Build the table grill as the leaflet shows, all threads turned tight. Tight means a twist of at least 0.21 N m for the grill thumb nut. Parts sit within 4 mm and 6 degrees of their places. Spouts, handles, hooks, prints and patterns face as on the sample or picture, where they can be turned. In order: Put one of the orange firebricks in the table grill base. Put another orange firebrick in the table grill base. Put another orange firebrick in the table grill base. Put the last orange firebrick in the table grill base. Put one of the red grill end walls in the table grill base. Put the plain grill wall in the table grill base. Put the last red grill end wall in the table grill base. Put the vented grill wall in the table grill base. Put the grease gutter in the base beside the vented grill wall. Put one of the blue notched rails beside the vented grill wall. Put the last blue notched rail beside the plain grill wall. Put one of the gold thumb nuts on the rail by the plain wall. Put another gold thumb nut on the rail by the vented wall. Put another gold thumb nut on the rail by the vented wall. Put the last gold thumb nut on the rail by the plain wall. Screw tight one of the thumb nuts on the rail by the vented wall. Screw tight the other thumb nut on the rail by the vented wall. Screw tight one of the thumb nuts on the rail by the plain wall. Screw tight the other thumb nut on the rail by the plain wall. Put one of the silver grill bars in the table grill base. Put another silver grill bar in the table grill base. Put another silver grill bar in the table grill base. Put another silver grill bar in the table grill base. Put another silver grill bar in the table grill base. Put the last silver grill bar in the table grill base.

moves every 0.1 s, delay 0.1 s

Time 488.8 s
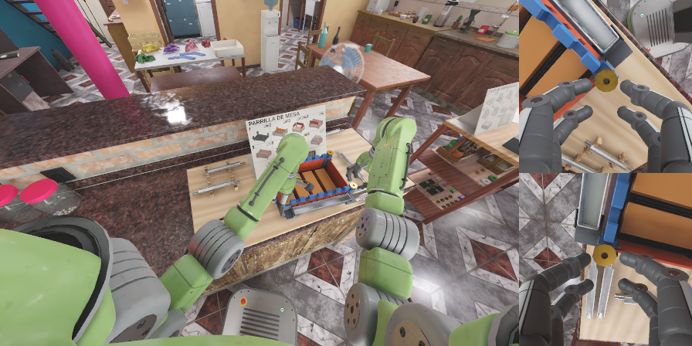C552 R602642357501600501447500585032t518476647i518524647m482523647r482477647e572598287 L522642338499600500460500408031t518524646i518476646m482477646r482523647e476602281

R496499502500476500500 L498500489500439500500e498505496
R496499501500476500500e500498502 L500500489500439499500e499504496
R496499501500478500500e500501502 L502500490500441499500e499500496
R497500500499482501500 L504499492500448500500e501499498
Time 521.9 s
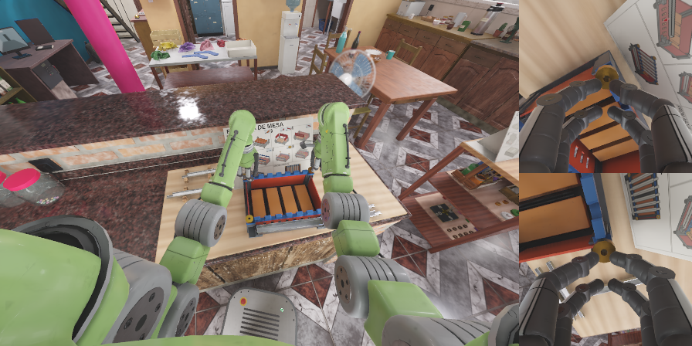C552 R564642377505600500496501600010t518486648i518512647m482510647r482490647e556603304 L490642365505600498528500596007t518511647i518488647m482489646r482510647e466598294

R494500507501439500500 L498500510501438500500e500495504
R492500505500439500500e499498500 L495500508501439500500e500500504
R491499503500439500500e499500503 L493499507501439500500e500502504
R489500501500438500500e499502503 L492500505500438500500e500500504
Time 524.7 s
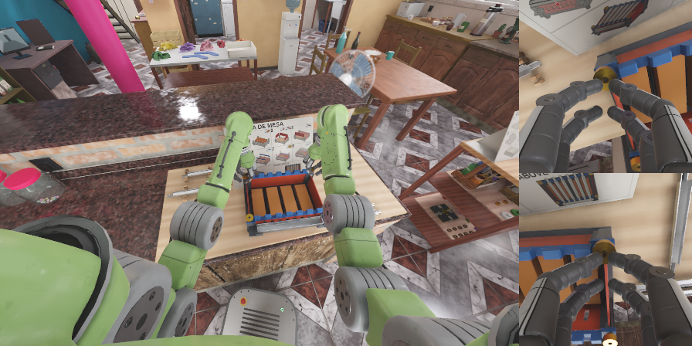C551 R559642373499600496600501500005t518490646i518511646m482510647r482490647e555600301 L484642363499600496595500468005t519510646i518489646m482489646r482510647e465598294

R490508504498563500500i500500501e499508503 L492508508499563501500e500508505
R492507506498564500500e499502502 L494507509499563502500i500500501e501503505
R493508508498563500500t501499501e499500502 L496507510499563502500e501505505
R495508509498563501500 L499508511499563502500
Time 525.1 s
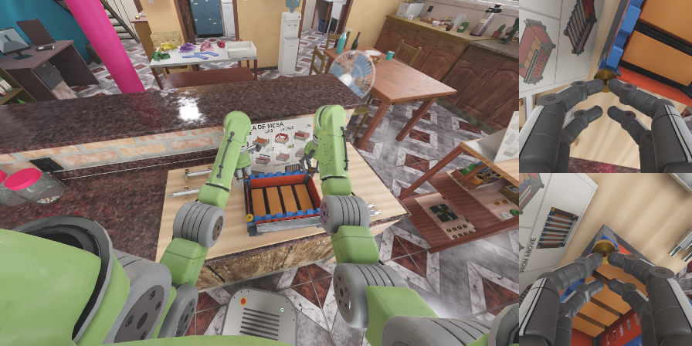C551 R555642374496600498564501423004t518490646i518510646m482510647r482490647e555602302 L481643367497600499536501407004t519510646i518490646m482489646r482510647e465601296

R498508510499564501500e501505504 L501508511499563502500t499501501e502511507
R500508510499564501500e500495502 L504508510500563502500i500499501e503509505
R503508510499563501500i500500502e500494499 L506508509500563502500i500498502e503510504
R505508509499563501500t501498501 L508508507500563502500t499500502
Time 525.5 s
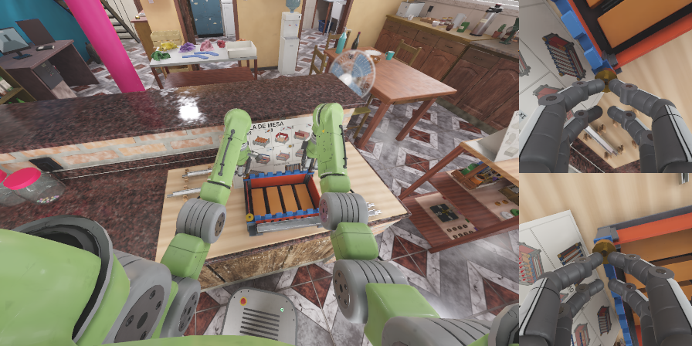C551 R554642379496600502480501402004t518490646i518510646m482510647r482490647e554601304 L482643371497600503450501413004t519511646i518491646m482489646r482510647e466602298

R507508508499564501500 L510508506500563501500i500497502
R509508507500564501500e502507502 L511508504501563501500e503512501
R511508505500563501500i500502501e502504499 L512509501501564501500i500497501e502509498
R512508502500563501500i500503501e502503498 L512509498501564500500t498501501i500496501e502507497
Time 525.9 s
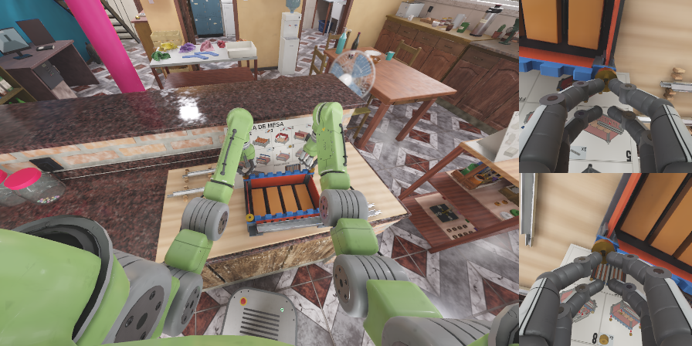C551 R557642382498600505411501454004t519489647i518509647m482510647r482490647e555601306 L485642373500600505401500484003t519510647i518491647m482489646r482510647e467605301

R512508500500563501500e502504497 L512509496500563500500e501507497
R512508497500563500500t500499501 L511509494500563500500e500505495
R511508494500563500500i500503502 L510509491500563499500i500496501e500504493
R509508492500564500500 L508509489500563498500e498502492
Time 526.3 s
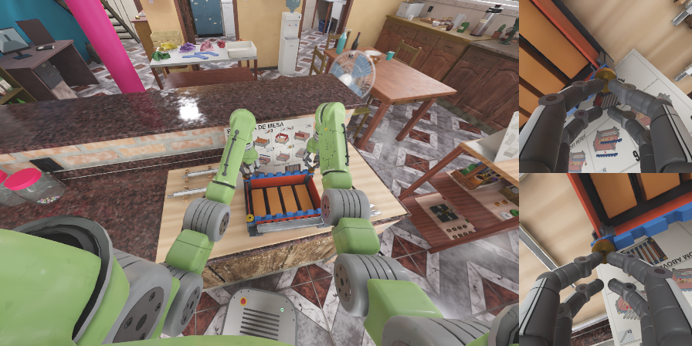C551 R561643383502600505408500539004t519490646i518510646m482510647r482490647e556600306 L489643372502600503426499567003t518510647i518490647m482489646r482510647e468605300

R508508491500563500500 L506509488500563499500t499502500e498500491
R506508489500564500500i500503502 L503509488499563499500e498499492
R504508488500564499500i500504502 L501509487499563499500e497497492
R501508488500564499500 L498508488499563499500i500496502e497499493
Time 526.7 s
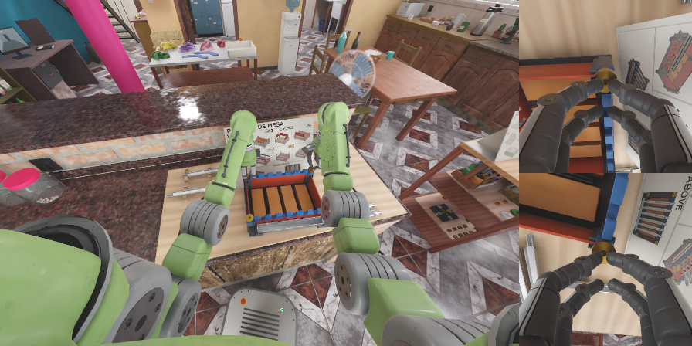C551 R564642379504600501473500596004t519490647i518509647m482510647r482490647e557603305 L490642368504600501506499600004t518511646i518490646m482489646r482510647e468603297

R499508488499561499500e499506495 L496508489498561499500e498506496
R497508490499551499500i500505502e499503494 L496508491498551499500t499501501i500495502
R497508492499538499500i500505501e498504495 L497508494498538499500
R498508495499522499500e499505497 L498508496498522499500
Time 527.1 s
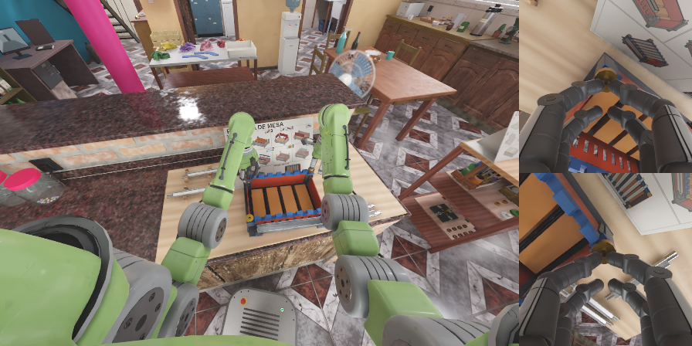C551 R564643375504600498552500585004t518490647i518509647m482510647r482490647e557605304 L489643364503600498577499564004t518510646i518490646m482489646r482510647e467604295

R500508497499509499500t500498501
Ri500505502 Lt499502502i500495503
hold
R501507499 L501507498
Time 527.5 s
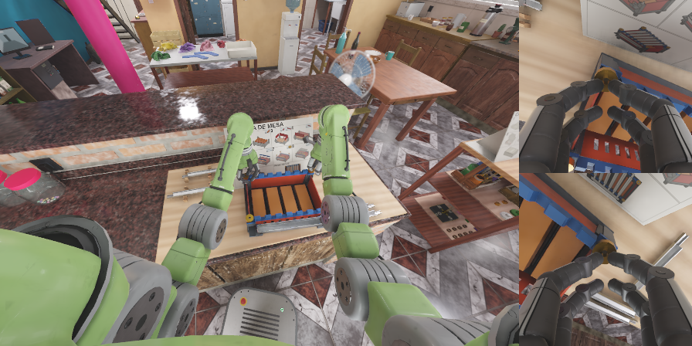C551 R563643374503600497567500574004t518491646i518511646m482510647r482490647e556605303 L488643364503600497587499549004t518510646i518490646m482489646r482510647e467605295

R501502499t500497502 L500502498
R501498499499499499500 L501497498498499500500
R502497500499489499500t500497501i500504502 L502497499498489500500
R502498501500475500500 L504498500499475500500t500501500
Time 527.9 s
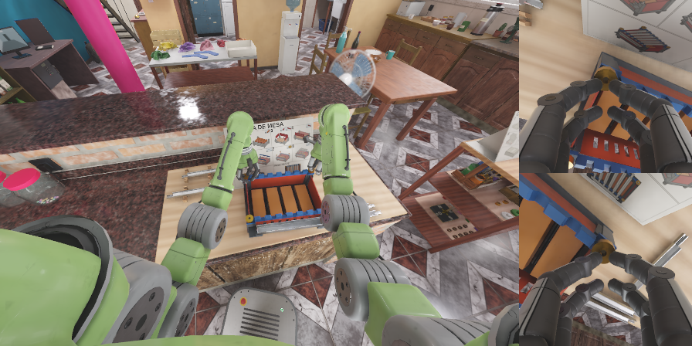C552 R563642373504600496565500576007t518489647i518512647m482510647r482490647e556604302 L488642363503600496586500551008t517511648i518487648m482489646r482510647e466603294

R502498504500459500500 L505498502500458500500t501499499i500500499
R502498506500446500500t500501499i500498499 L506499504500446500500i500502499
R500498508501440500500t500502499i500497499 L504499507500440500500i500503498
R498500509501439500500i500497499 L503500509500439500500
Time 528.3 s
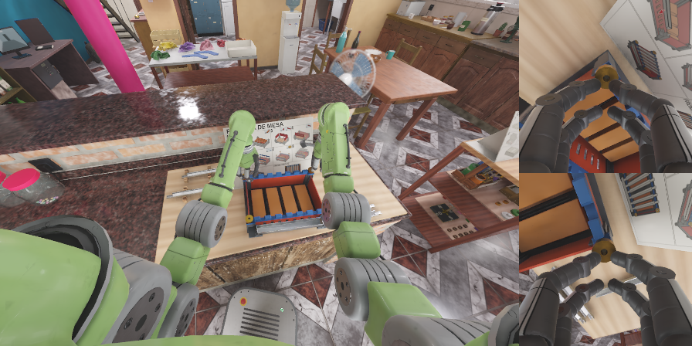C552 R564642376505600499506501600009t518488647i518513648m482510647r482490647e556602303 L490642365505600498538500592007t518511647i518487648m482489646r482510647e466600294

R496500509500439500500i500498499 L500500510500439500500i500502499
R494499508500438500500 L499499510501438500500
R492499506500438500500 L496499509501438500500e500498504
R491500503500439500500e499496501 L494499507501438500500e500500504
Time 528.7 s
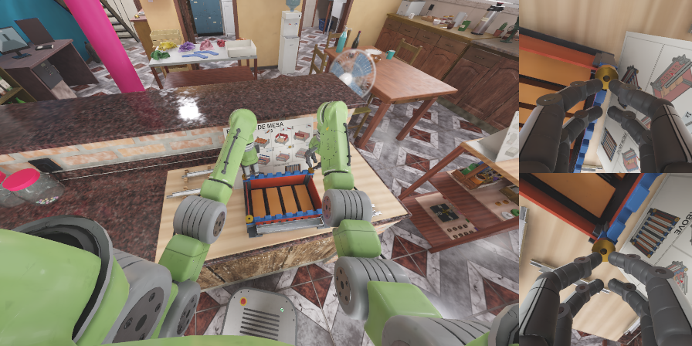C552 R562642380504600503426500568005t518489647i518511647m482510647r482490647e556599303 L490642369504600502452500588005t518511647i518489646m482489646r482510647e466596294

R490499501500439500500e498499502 L491500505500439500500e499501504
R489500499500438500500e499501502 L490500503500439500500e499500504
R489500497500438500500e499501503 L490500502500438500500e499500503
R490500495500439501500e499500501 L490499500500438500500e499501502
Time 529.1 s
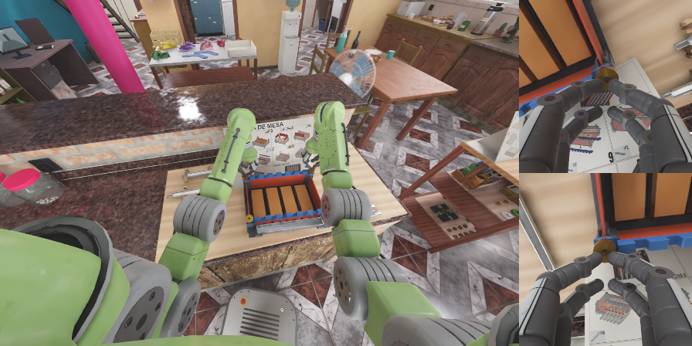C552 R558642381500600505401500486005t518489647i518511647m482510647r482490647e555599303 L487642372501600505402500519005t518511647i518489646m482489646r482510647e466596296

R491500492500439501500e500501501 L489499497500438500500e499501501
R493499490500438500500e500502500 L490499495500439500500e498501500
R495499489500438500500e499502500 L492500492500439500500e499501499
R496499488500438500500e500501501 L493500491500438500500e499501499
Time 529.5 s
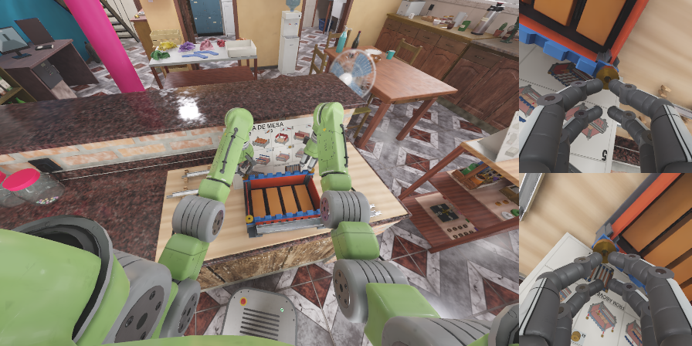C552 R554642379496600502449500414005t518489647i518511647m482510647r482490647e554600302 L482642371497600504424500435005t518511647i518489646m482489646r482510647e465596295

R499499488500438500500e500502500 L495500489500438500500e499501498
R501499488500438501500e500502500 L496499489500438500500e499500498
R504500489500439501500e501502501 L499499488500438500500e500500498
R506500489500438500500e501502501 L501500488500438500500e500500498
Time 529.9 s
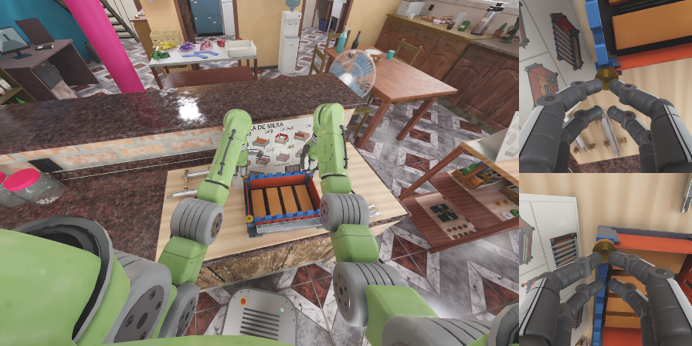C552 R554642374495600498534500406005t518489647i518511647m482510647r482490647e554601301 L480642367495600500502500400005t518511647i518489646m482489646r482510647e465597294

R508500491500438500500e500503500 L504500489500438500500e501501499
R509499493500438500500e500501502 L506499490500438500500e501501500
R510499495500438500500e501501502 L508499491500438500500e501500500
R510499497500440500500e501500503 L508500493500441500500e501499501
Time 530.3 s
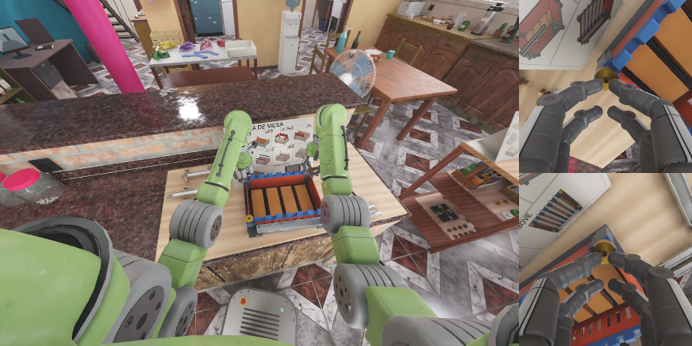C552 R558642372499600495594500467005t518489647i518511647m482510647r482490647e555602301 L482642363497600496579500439005t518511647i518489646m482489646r482510647e465597292

R508501498500450501500e501501502 L508502495500450500500e501498501
R506503499500463500500 L506503497500463500500
R503505499500479500500 L503506498500480500500
R501507498500495500500 L500508498500495500500
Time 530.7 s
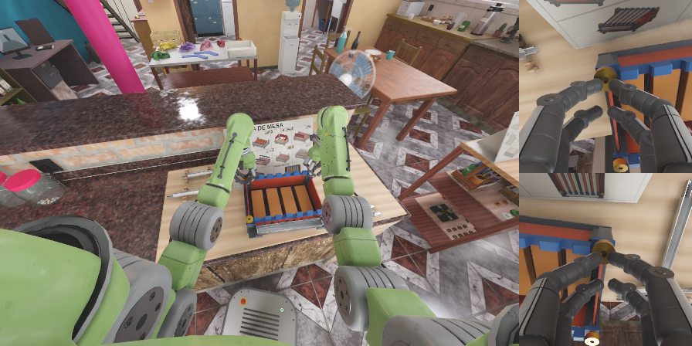C552 R561644372502600495595500531005t519490646i518511646m482510647r482490647e555601300 L485644362500600495600500499005t518510647i518489646m482489646r482510647e465597291

R498508497499512500500 L497509499499512500500
R495507497499527500500 L494508500499526500500
R492507499499543500500i500500501 L492508502499543501500
R491507500498555500500 L490508504499555501500i500500501
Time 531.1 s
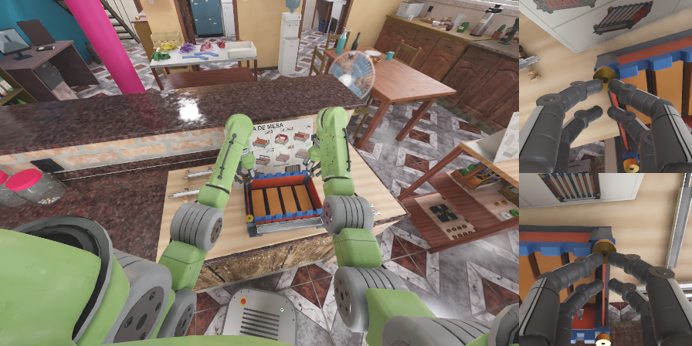C551 R560644372500600496600500509004t518490646i518510646m482510647r482490647e555601301 L484644363500600497597499477004t519510646i518490646m482489646r482510647e465598293

R490507502498562500500t500499501 L491508506498562501500
R490507504498563500500t500499501 L492508508498563502500t500502501e501509507
R491507506499563500500e499510504 L494508510499563502500e501506506
R493507508499563501500i500501502e499503501 L496508510499563502500e501505505
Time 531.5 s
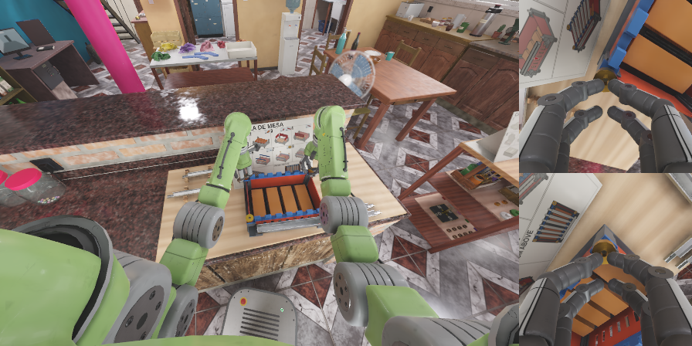C551 R556642374497600498572501431004t518490646i518510646m482510647r482490647e555603303 L481642366497600499546501411003t519510646i518491646m482489646r482510647e465600295

R495507509498564501500t501498502 L499508511499563502500
R497507510498563501500i500502502 L502508511499563502500t499502502i500498502
R500508510499563501500e500507504 L505508510500563502500e503511506
R502508510499563501500 L507508509500563502500i500497502
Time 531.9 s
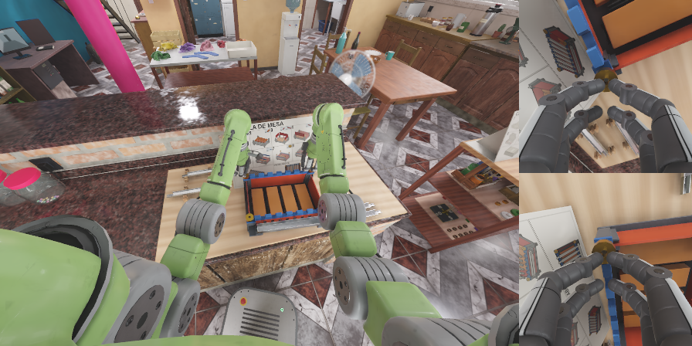C551 R554642378496600501491501400003t518490647i518510647m482510647r482490647e554604305 L481642371497600502459501409003t519511646i518492646m482489646r482510647e466602298

R505508509499563501500t501497501 L509509507500563501500i500496501
R507508508500564501500i500503501 L510509505500563501500
R509508506500564501500e502507500 L511509503501563501500i500495501e503511501
R511508504500563501500t501497501i500504501e502503499 L512509501501563501500t499502501e502509499
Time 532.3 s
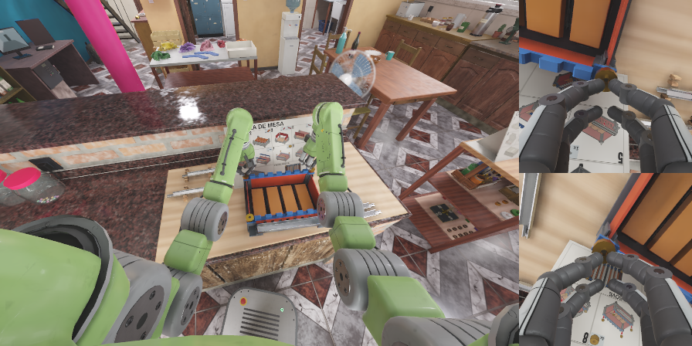C551 R556642382498600505417501444003t518490647i518509646m482510647r482490647e555605307 L485642373499600504403501474003t519510646i518491646m482489646r482510647e467605300

R512508501500563501500e502502498 L512509498501563500500i500495502e502508498
R512508499500563501500e503500497 L512509495501563500500t498502502e502507497
R511508496500563501500i500504502e503503497 L511509493500563500500e500506494
R510508493500564501500t501496502i500504502e502507497 L509509491500563499500t498502502i500495502e500503494
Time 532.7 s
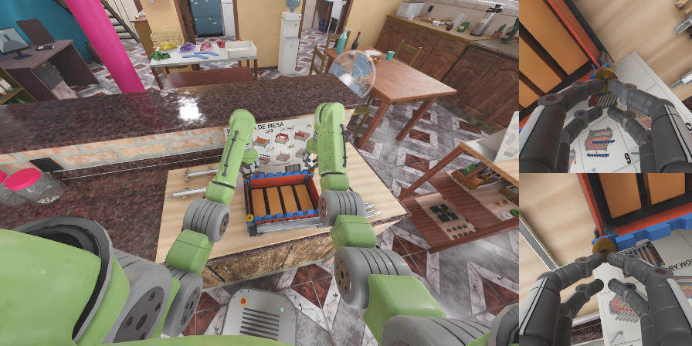C551 R561643383502600505404501529003t518491646i518510646m482510647r482490647e556605307 L489644372502600504419500559003t519510646i518491646m482489646r482510647e468606300

R508508490500564500500 L507509489500563499500t498504502i500495502e498502493
R507508489500564500500i500505502 L504509488500563499500e498501492
R504508488500563500500t502495502 L501509488500563499500t498505502i500494502e498498492
R502508488500563500500 L499509488499563499500t498506502i500494503e497497492
